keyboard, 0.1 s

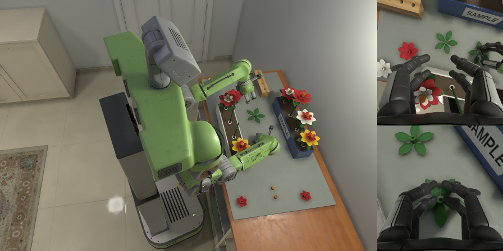R 458 1277 723, 19 78 59, 95 0 -31, 7, tips 18 -12 145, 18 11 145, -18 15 146, -18 -14 146. L 345 1099 891, 32 94 13, 36 0 -93, 40, tips 18 28 147, 18 -28 147, -18 -28 147, -18 28 147. Base. Camera 1314, 2 85 53, 100 -2 0

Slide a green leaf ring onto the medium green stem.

R> r8 x1 L> x1
